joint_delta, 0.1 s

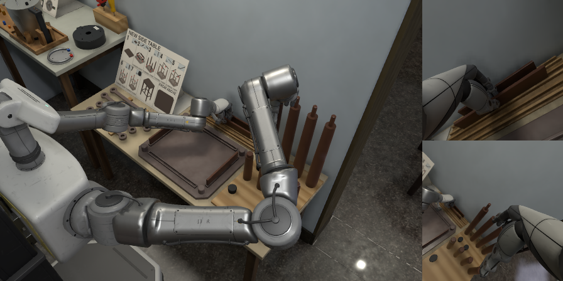R joints 75 81 -47 110 85 -77 36, 654 -347 452, 0 0 -100, 97 23 0, 104, tips 9 -10 133, 25 112 135, 7 113 135, -11 113 131. L joints 63 9 -66 41 15 -42 69, 873 3 49, 25 -1 -97, -97 4 -25, 5, tips 17 -39 134, 25 -60 136, 7 -60 135, -11 -60 132. Torso joints 515. Base. Camera -103 -698 1218, 52 42 -74, 63 -78 0

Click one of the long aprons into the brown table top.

L500499500498500501500495t503474490i498512495m499507497r500504499 B500500500
